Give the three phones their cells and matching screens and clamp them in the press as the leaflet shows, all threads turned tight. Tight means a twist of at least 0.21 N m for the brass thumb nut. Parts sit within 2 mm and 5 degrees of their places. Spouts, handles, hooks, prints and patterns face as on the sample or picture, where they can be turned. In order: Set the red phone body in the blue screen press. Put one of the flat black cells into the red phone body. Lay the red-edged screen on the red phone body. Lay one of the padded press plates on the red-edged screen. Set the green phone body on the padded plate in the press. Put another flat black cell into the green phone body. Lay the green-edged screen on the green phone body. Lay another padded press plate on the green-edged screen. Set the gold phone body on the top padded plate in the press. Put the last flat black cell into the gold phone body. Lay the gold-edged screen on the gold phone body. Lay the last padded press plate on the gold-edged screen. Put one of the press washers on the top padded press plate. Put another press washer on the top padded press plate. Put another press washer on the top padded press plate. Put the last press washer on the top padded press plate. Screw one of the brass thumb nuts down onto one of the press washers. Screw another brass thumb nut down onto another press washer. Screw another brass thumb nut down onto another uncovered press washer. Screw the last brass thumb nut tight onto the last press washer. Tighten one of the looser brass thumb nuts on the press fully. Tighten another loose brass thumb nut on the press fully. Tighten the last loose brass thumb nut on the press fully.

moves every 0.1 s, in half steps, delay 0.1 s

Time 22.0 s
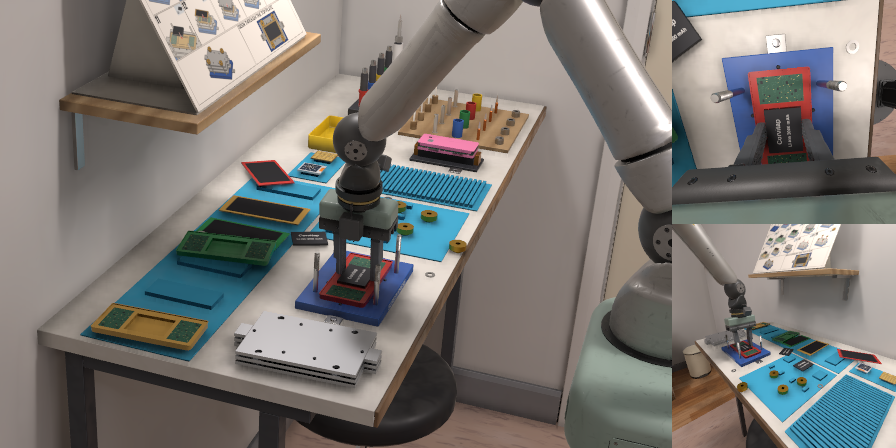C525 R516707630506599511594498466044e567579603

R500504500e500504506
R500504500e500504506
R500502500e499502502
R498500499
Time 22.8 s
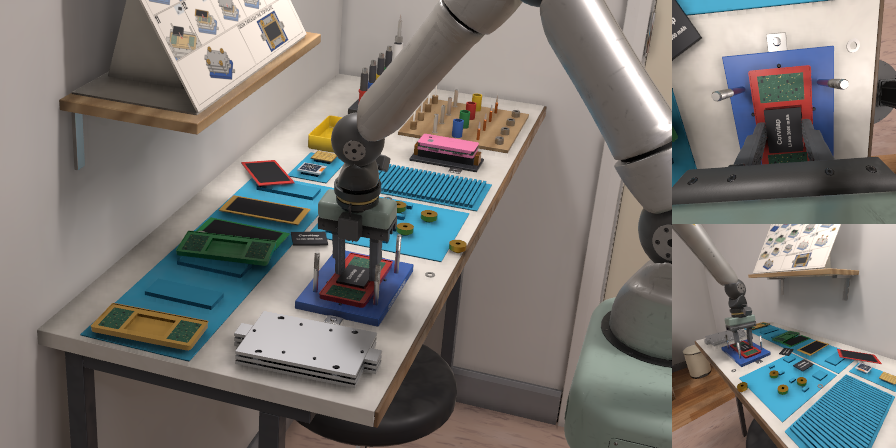C525 R516707630505599510594499466044e567580604

hold
R500500500
hold
R500500500500500500510
R500500500500500500504
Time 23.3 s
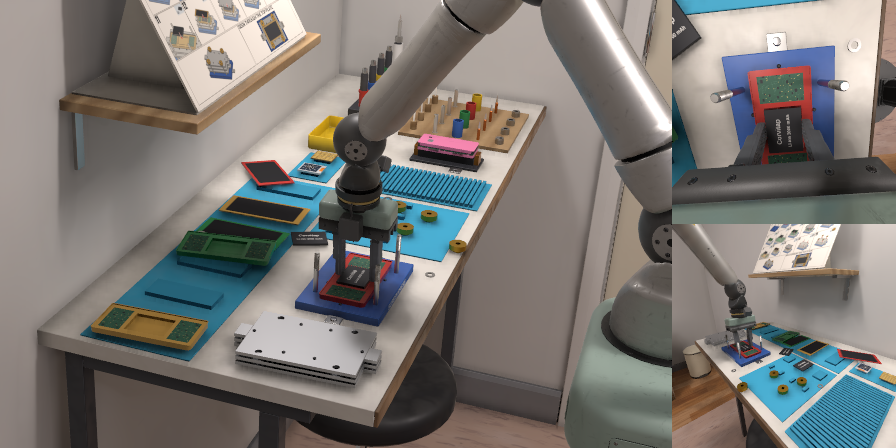C525 R516708630504599510594499466044e568580604

R500498500
R498494501
R500488500
hold
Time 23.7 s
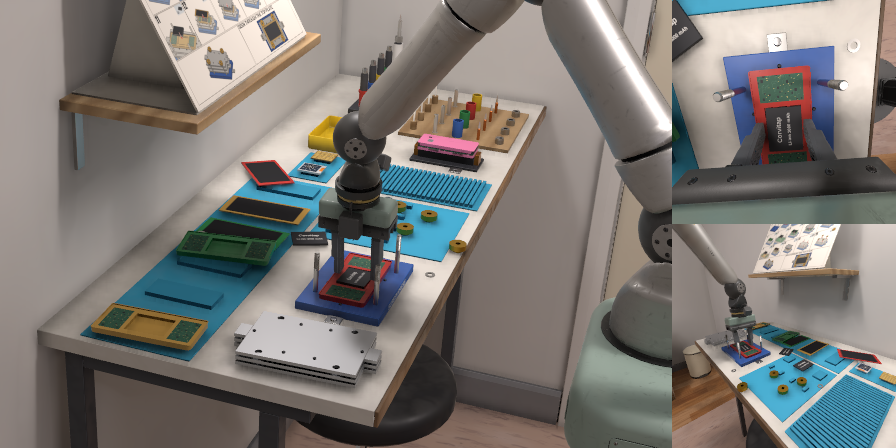C525 R516707630504599510594499466048e568579604

hold
hold
R500498500500500500473
hold
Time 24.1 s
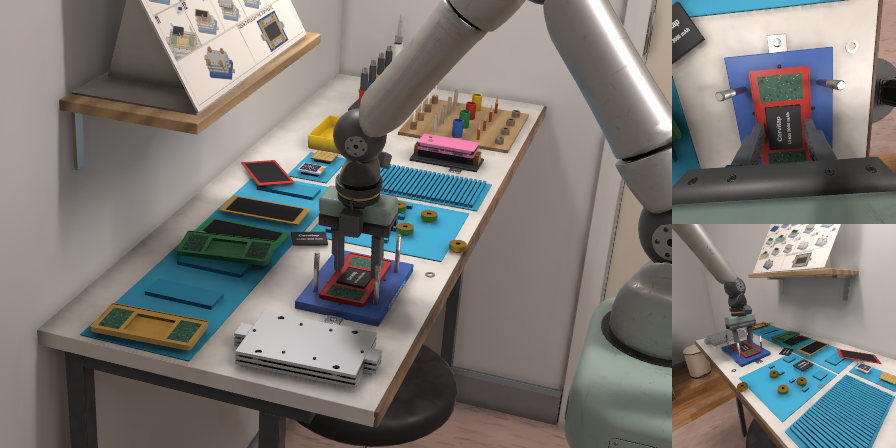C525 R516706630504599510594499466046e568579604

hold
hold
R500502500
R502506501501500502500
R502512501
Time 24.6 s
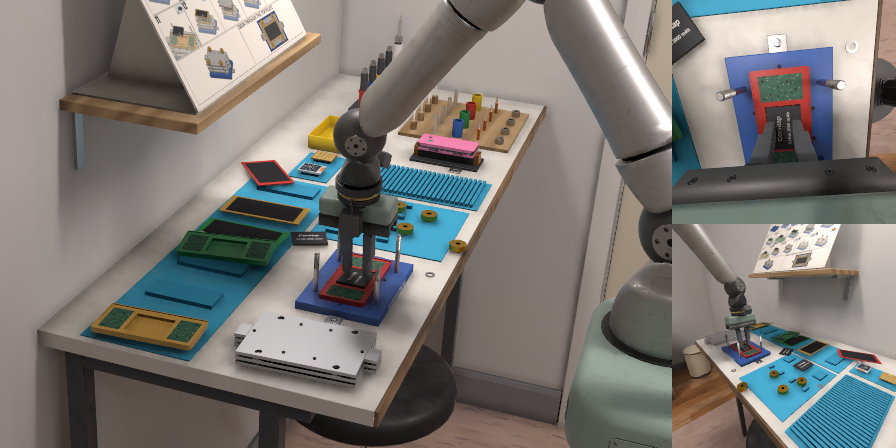C525 R516706630504599510594499466021e568579604

R501516502
R499520502
R499526502
R501532502
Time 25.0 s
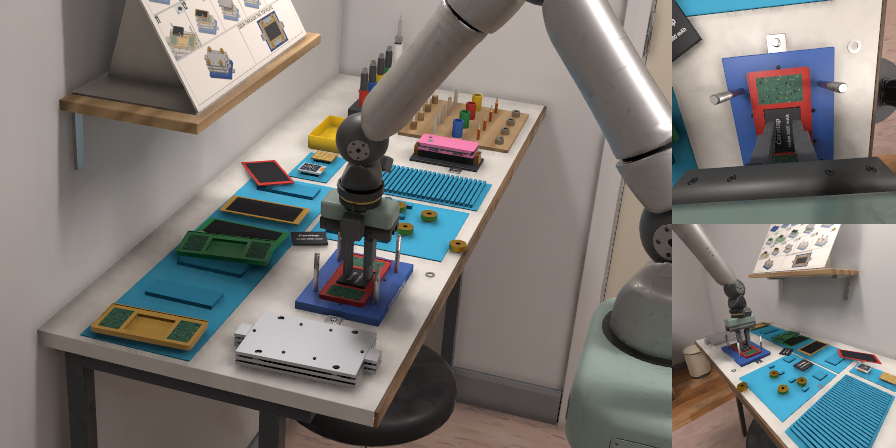C525 R516708631503599510594500466021e568580604

hold
R501528502
R501518502
R500508500
R500498500
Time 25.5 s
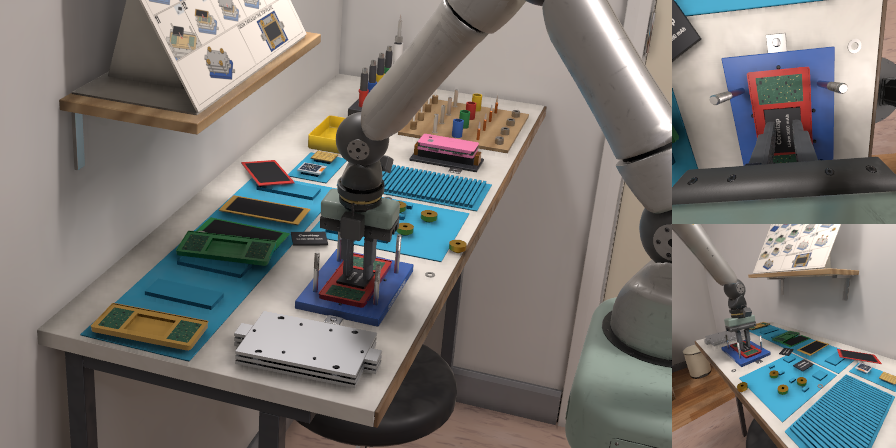C525 R516708631503600509594500466021e568580604

R498494501
R500494500
hold
hold
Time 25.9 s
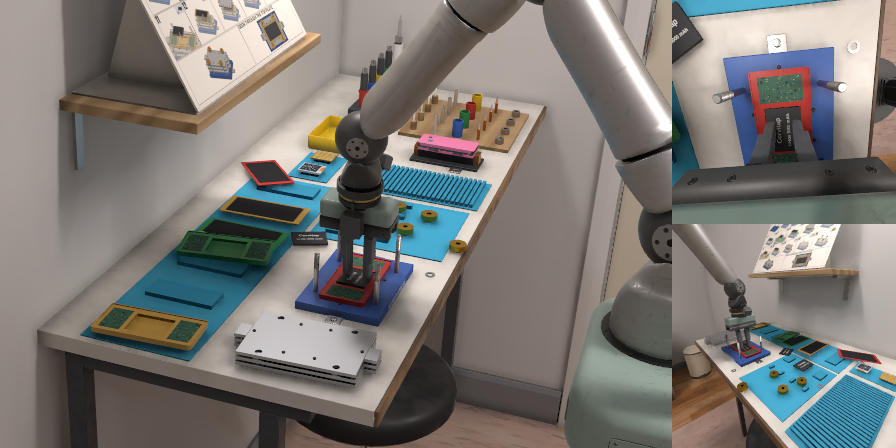C525 R516707631504599510594500466021e568579604

hold
R490498478494498502500
R482496457490498503500
R483498453489500505500
